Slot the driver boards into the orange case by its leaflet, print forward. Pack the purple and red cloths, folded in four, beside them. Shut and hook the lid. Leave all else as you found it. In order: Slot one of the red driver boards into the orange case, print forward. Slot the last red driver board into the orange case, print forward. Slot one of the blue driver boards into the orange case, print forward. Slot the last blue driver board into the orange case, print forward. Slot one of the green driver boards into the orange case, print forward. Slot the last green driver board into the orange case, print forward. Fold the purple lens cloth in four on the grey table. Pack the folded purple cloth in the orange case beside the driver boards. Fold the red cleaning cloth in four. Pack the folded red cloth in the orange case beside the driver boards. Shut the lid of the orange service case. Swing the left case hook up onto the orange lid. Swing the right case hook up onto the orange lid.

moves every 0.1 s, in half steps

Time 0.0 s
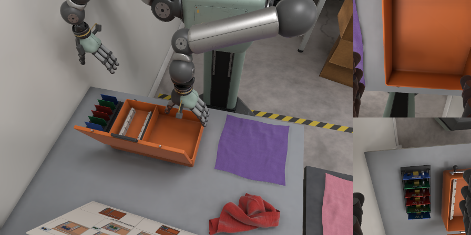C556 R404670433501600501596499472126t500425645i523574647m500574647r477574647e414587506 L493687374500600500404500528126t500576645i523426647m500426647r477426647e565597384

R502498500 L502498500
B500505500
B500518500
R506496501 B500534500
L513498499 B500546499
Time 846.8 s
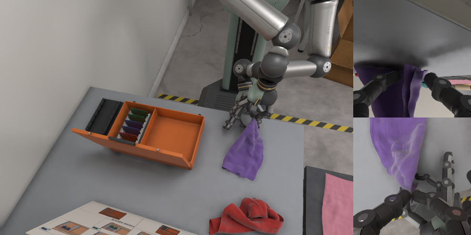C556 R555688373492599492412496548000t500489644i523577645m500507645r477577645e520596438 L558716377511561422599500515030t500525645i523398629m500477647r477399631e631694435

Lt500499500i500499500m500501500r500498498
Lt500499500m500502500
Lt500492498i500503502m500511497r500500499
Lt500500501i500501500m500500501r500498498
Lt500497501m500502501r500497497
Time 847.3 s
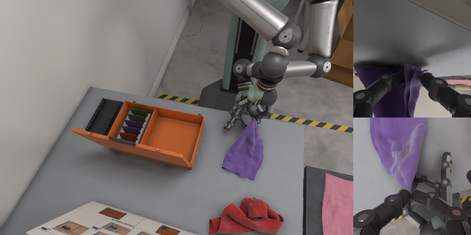C556 R555688373492599492412496548000t500489644i523577645m500507645r477577645e520596438 L558716377511561422599500515016t500520644i523402633m500486645r477402633e631694435

Lt500499500m500501500r500496496
Lt500491497i500498498m500514495r500498499
Lt500498500i500495496m500502500r500496496
Lt500497501m500500502
Lt500498502
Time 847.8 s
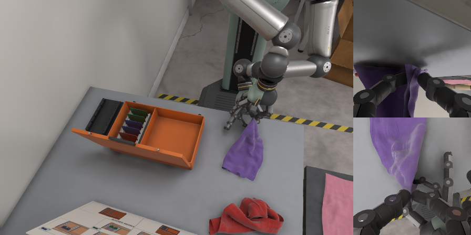C556 R555688373492599493412496548000t500489644i523577645m500507645r477577645e520596438 L558716377511561422599500515010t500517644i523401632m500489646r477399630e631694435

Lt500501500m500500501
Lt500492497i500500499m500514495r500502502
Lt500486494i500504503m500523489r500505504
Lt500484493i500507506m500523487r500506505
Lt500483492i500506505m500524486r500506505
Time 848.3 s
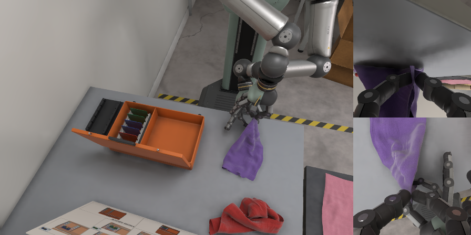C556 R555688373492599493412496548000t500489644i523577645m500507645r477577645e520596438 L558716377511561422599500515000t500512643i523405636m500495644r477402632e631694435

Lt500482491i500504503m500525485r500506505
Li500504503r500507505
Lr500507504
Lr500507504
Li500502501r500507504
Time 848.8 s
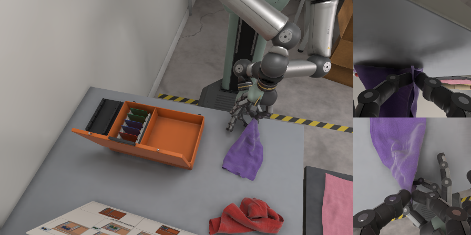C556 R555688373492599492412496548000t500489644i523577645m500507645r477577645e520596438 L558716377511561422599500515000t500512643i523410639m500495644r477412639e631694435

Lr500507504
Lr500507504
L500496502i500503501r500507503
R498494501499502496500 L501494502502506500500i500504502
R496492501497506493500 L503490505502512500500i500505503
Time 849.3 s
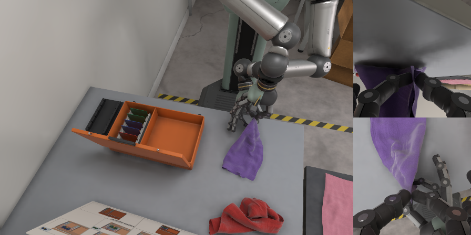C556 R555688373493599492412497548000t500489644i523577645m500507645r477577645e519596438 L558716377510562422599500513000t500512643i523414641m500495644r477422644e632694435

R494492501497508493500 L505488505502516500500i500505503r500501501
R496492501501510496500 L504486507502520500500
R496490501502512499500 L505484505502522500500i500502501e526500504
R496488501502512499500 L507484504502524499500e528500504
R494486499502514499500 L509482506504526499500e534496502
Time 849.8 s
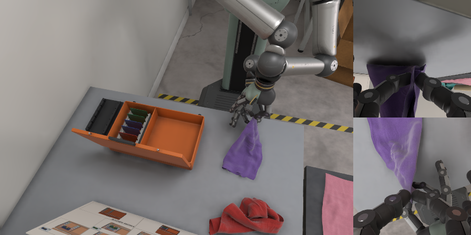C556 R554686372495600493418500557000t500489644i523577645m500507645r477577645e517596438 L559713378495563423600500494000t500512643i523419644m500495644r477422645e639694436

R492486498502514499500 L509482506504526499500i500501500e542488497
R494488499502514499500 L509480504504528499500e546486496
R492488498502514499500 L510478502502530499500i500501500e541492501
R492486500503516497500 L510478502502528499500i500502501e530502511
R492486500503516497500 L510478502504528499500i500502501e516510520
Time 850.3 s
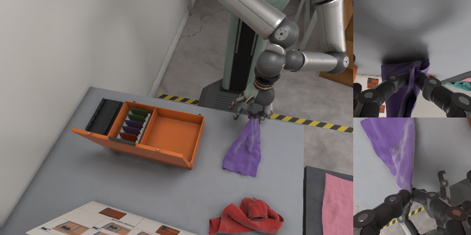C556 R553683371496600497426500567000t500489644i523577645m500507645r477577645e518596438 L562708379477566429595500468000t500512643i523420644m500495644r477422645e649693438

R492486498500514498500 L508476502504528499500e507508516
R492488500502512499500 L508476500502528499500e512492493
R494488501502514499500 L508478500502526499500e529472472
R496490499500514498500 L508478500502524499500e541458464
R494488499500512498500e506494501 L506480499502522499500e545452465
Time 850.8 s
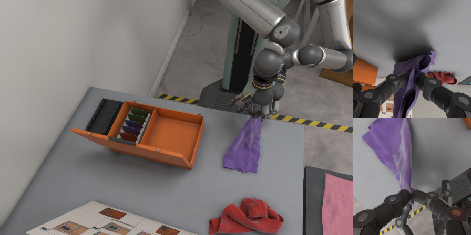C556 R552680370498600498436500577000t500489644i523577645m500507645r477577645e520597438 L564703379460569439584500446000t500512643i523422645m500495644r477422645e656689436

R492490500503510497500e507492504 L504482499502520499500e542454471
R493490503501508496500e508498502 L504482499502520499500e536460478
R495492503500508498500 L504486501502516499500e526470486
L502492500
L500494502500504500500
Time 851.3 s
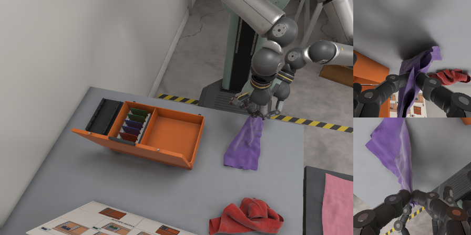C556 R551678369500600500442500581000t500489644i523577645m500507645r477577645e520595439 L565699378453570447575500434000t500512643i523422645m500495644r477422645e664680431

hold
hold
hold
hold
L498500501
hold
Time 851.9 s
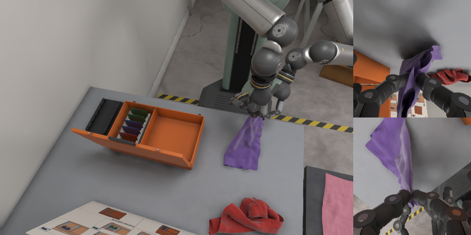C556 R550678370500600500442500581000t500489644i523577645m500507645r477577645e520595439 L565699378452570447575500433000t500512643i523422645m500495644r477422645e664680431

hold
hold
R497498505 L497498503e506486491
Le521460478
Le532440470
L500496502e532434468
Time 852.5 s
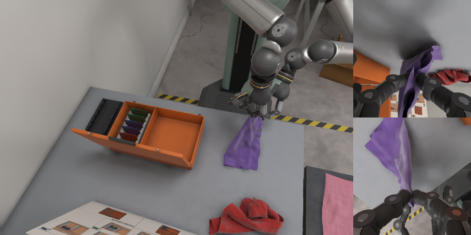C556 R550678370500600500442500581000t500489644i523577645m500507645r477577645e520595439 L565700378453570447575500434000t500512643i523422645m500495644r477422645e668673427

Le525434471
Le522434474
Le515440479
L499498504e511440480
R499500504 Le509440479
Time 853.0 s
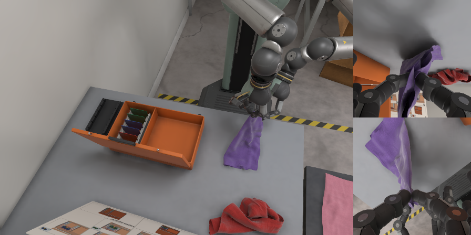C556 R550678370500600500442500581000t500489644i523577645m500507645r477577645e520595439 L565699378453570447575500434000t500512643i523422645m500495644r477422645e674656420

Le506442483
Le502444484
Le500444484
L497498503e498444483
Le495444485
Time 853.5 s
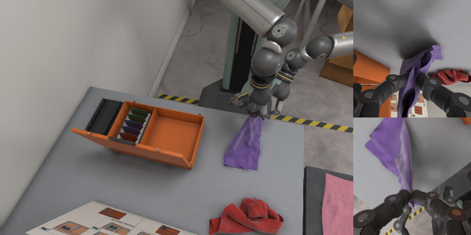C556 R550678370500600500442500581000t500489644i523577645m500507645r477577645e520595439 L565699378453570447575500434000t500512643i523422645m500495644r477422645e675640416

Le491446488
L499498504500500498500e489450485
L499498504e485446486
Le482440488
Le481440492
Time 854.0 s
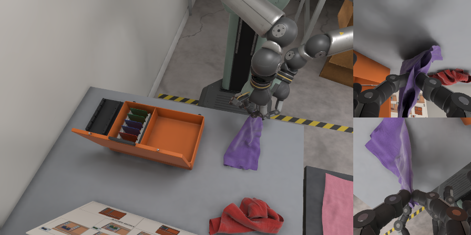C556 R550678370500600500442500581000t500489644i523577645m500507645r477577645e520595439 L565699378453570447575500434000t500512643i523422645m500495644r477422645e672625412

Le478442489
Le472438489
Le471434493
L500498502e466434494
Le460436495
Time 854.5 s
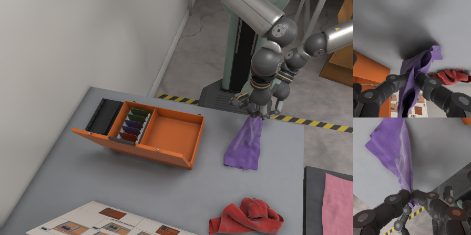C556 R550678370500600500442500581000t500489644i523577645m500507645r477577645e520595439 L565699378453570447575500434000t500512643i523422645m500495644r477422645e665608410

Le453432497
L499500504e443430499
Le455450500
L500498502
hold
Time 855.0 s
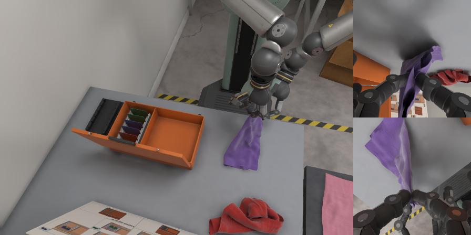C556 R550678370500600500442500581000t500489644i523577645m500507645r477577645e520595439 L565699378453570447575500434000t500512643i523422645m500495644r477422645e654594410

hold
hold
L498496501500502498500
R493492504500504500500 L500488502501506496500
R491488504500508498500 L502478500503512495500e520492511
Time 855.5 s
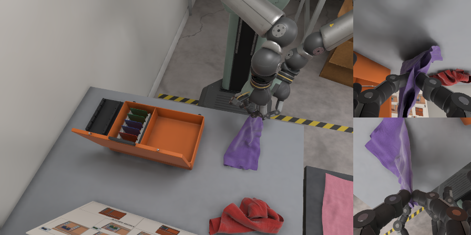C556 R550677370500600500442500582000t500489644i523577645m500507645r477577645e520595439 L565699378453571448574500432000t500512643i523422645m500495644r477422645e655593410

R491484502500512498500 L502474499505514495500e534498514
R491482502500514498500 L505472497506516493500e540508513
R491482504500514498500e503492503 L505468497506518493500e540510513
R487480503500516498500e501488504 L503466495506520493500e534508514
R485478505500516498500e501492504 L502464492506522491500e524506510
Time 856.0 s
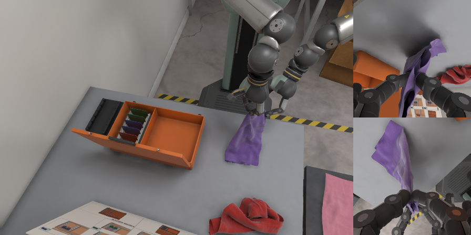C556 R548673369501600501453500588000t500489644i523577645m500507645r477577645e518592440 L566691377450576460562500422000t500512643i523422645m500495644r477422645e665594414

R485478505501518496500e499492504 L502462492507522489500e519504506
R486476505501520496500e497490503 L500460490507522487500e509502504
R485476505501520496500e497492503 L500458490507524487500e502500500
R484476507501520496500e495494503 L498458489507526487500e495494497
R484476507501520496500e493490504 L498456489507526487500e482484496
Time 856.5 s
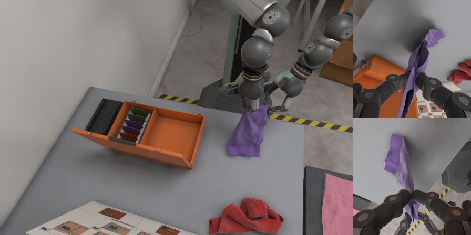C556 R544667370505600501470500595000t500489644i523577645m500507645r477577645e516589441 L567681374451584476543499410000t500512643i523422645m500495644r477422645e668594416

R484474507501520496500e490486506 L496454489506526485500
R484474509501520494500e488488506 L494454488504526484500
R484474509501522494500 L493454488504526484500
R484474507501522494500 L491456488504526484500
R488474507499522494500e482486506 L491456488504526484500
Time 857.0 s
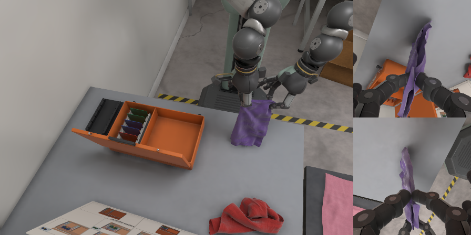C556 R541660370509600501490500599000t500489644i523577645m500507645r477577645e511585443 L566669371459591492520500402000t500512643i523422645m500495644r477422645e658585416

R488476509499520494500e477484509 L490458489502526484500
R485476513499520496500 L488460491500526482500
R485476511499520494500 L488458491500524482500
R487476511499520494500 L487460493500524484500e433480497
R488478509499518494500e479486512 L487464493499522485500
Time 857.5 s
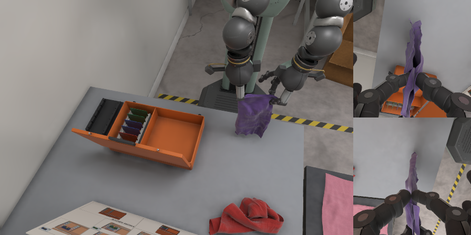C556 R537654372514599498509500600000t500489644i523577645m500507645r477577645e502581446 L564659368473596501496500400000t500512643i523422645m500495644r477422645e642576416

R489480510499516494500 L487466495499522485500
R491480512499516494500 L487466495497520485500e431482506
R491480512499516496500 L486470497497518487500e436490503
R489482510499514496500 L488476499497518487500e439492506
R494486509499512496500 L490478498496516489500e444488512
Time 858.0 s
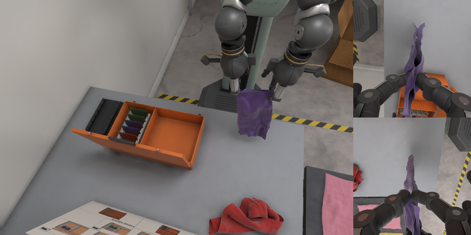C556 R535649374518598495523500597000t500489644i523577645m500507645r477577645e495578449 L561651366486599503477500403000t500512643i523422645m500495644r477422645e626571418

R494488509499510496500 L492480500498512491500
R496492507500506498500 L496486501
L500494502499502498500
hold
L501500502
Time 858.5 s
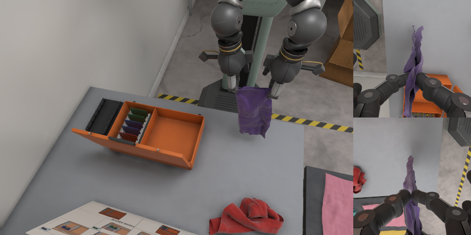C556 R534648375520598494528500596000t500489644i523577645m500507645r477577645e492578450 L559648365491600503471500404000t500512643i523422645m500495644r477422645e620569420

hold
hold
hold
L501498504
hold
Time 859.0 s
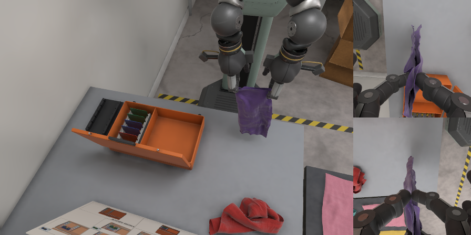C556 R534648375520598494528500596000t500489644i523577645m500507645r477577645e492578450 L559648365491600503472500404000t500512643i523422645m500495644r477422645e620569420

hold
hold
hold
hold
hold
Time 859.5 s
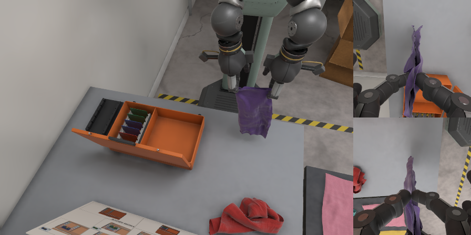C556 R534648375520598494528500596000t500489644i523577645m500507645r477577645e492578450 L560648365491600503472500404000t500512643i523422645m500495644r477422645e620569420

hold
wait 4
R498492508498500501500 L498492508
R497484512496500501500e493486513 L497484514498500501500
R496476518496500501500e489478520 L495476519495500503500
R495472521496500501500e487480520 L495472519493500503500
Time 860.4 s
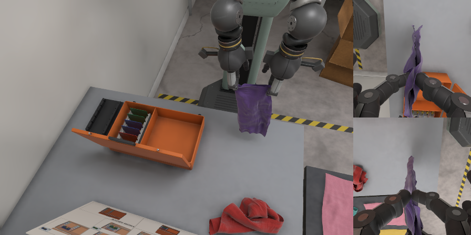C556 R534645376519598492528502596000t500489644i523577645m500507645r477577645e490574453 L559646367490599501472498404000t500512643i523422645m500495644r477422645e622567421

R495472521494500501500 L495472519494500501500
R494474519494500501500 L494476519496500501500
R492478515496500501500 L494478517496500501500
R495482513498500501500 L497482514
R500490510 L500488508498502501500
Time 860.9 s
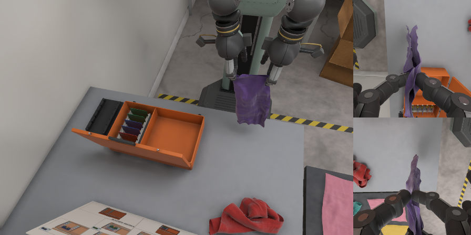C556 R532639380518598488528507596000t500489644i523577645m500507645r477577645e486571458 L557640371489599497472494404000t500512643i523422645m500495644r477422645e624564424

hold
R501498502 L501498502500500500500
hold
hold
hold
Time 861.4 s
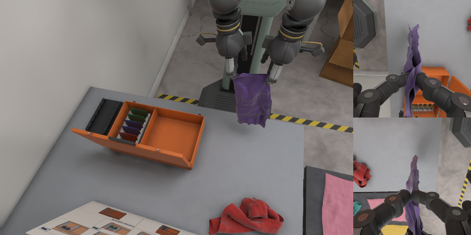C556 R532639380518598488528507596000t500489644i523577645m500507645r477577645e486570458 L557639371488599496471493404000t500512643i523422645m500495644r477422645e625563424

hold
R501498502
hold
R501498502
hold
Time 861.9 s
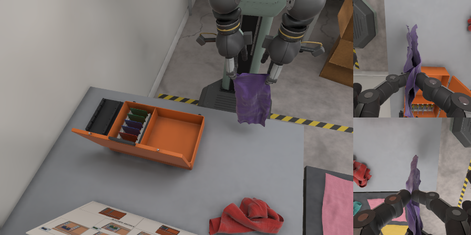C556 R532639380518598488528507596000t500489644i523577645m500507645r477577645e486570458 L557639371488599496471493404000t500512643i523422645m500495644r477422645e625563424

hold
hold
B503497500
B512490500
B523480500
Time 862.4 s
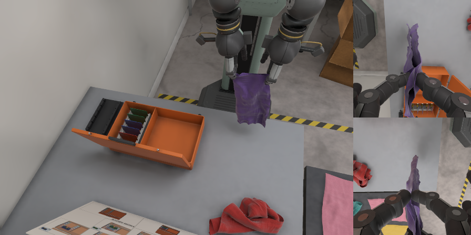C556 R531638380517598487528507596000t500489644i523577645m500507645r477577645e484570457 L556638371488599496471493404000t500512643i523422645m500495644r477422645e623563423

B533472500
B541465500
B544462501
B546460501
B545462500
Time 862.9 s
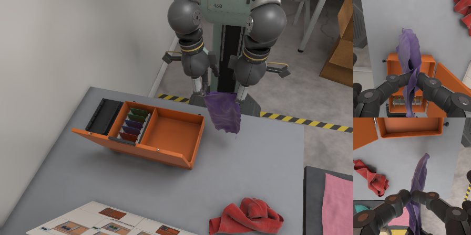C556 R506639363518598488528506596000t500489644i523577645m500507645r477577645e460570441 L531640354489599497471494404000t500512643i523422645m500495644r477422645e599564408

B542465500
B535470500
B526477500
B517485500
hold
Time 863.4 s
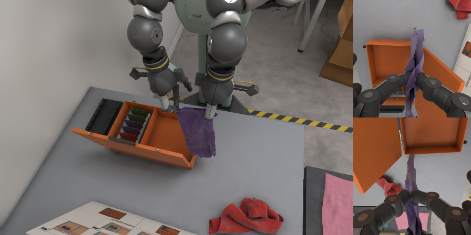C556 R486639351518598488528506596000t500489644i523577645m500507645r477577645e441570429 L511639342489599497471494404000t500512643i523422645m500495644r477422645e580563396

hold
hold
hold
hold
hold
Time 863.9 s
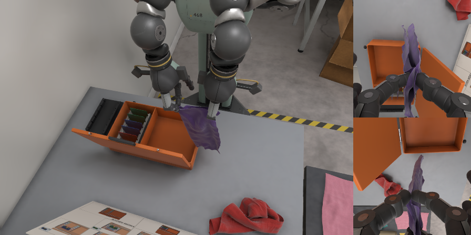C556 R488638352518598488527507596000t500489644i523577645m500507645r477577645e441570429 L513639343488599496472493404000t500512643i523422645m500495644r477422645e580563395

hold
hold
hold
hold
hold
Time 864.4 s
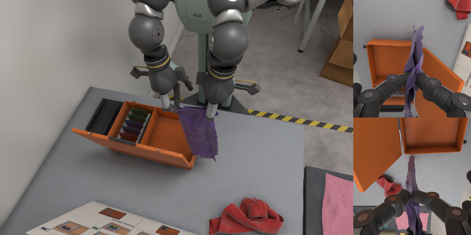C556 R488638352518598488528507596000t500489644i523577645m500507645r477577645e441570429 L513639343488599496472493404000t500512643i523422645m500495644r477422645e580563395

hold
R497500503 L497500503
R486498507 L488498507
R475498511500502500500 L475498511
R464498512 L464498512
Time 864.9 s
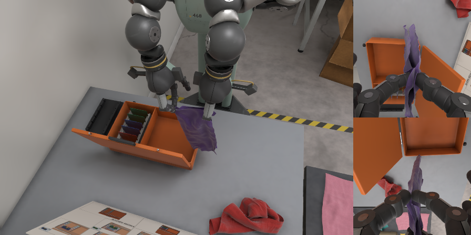C556 R485638352518598488528507596000t500489644i523577645m500507645r477577645e439570430 L510639343488599496471493404000t500512643i523422645m500495644r477422645e578564395

R458500513500500502500 L460500511
R456502512 L458502513
R456502512501500502500 L458502513
R458502513 L459502515
R460502513501500504500 L462502514
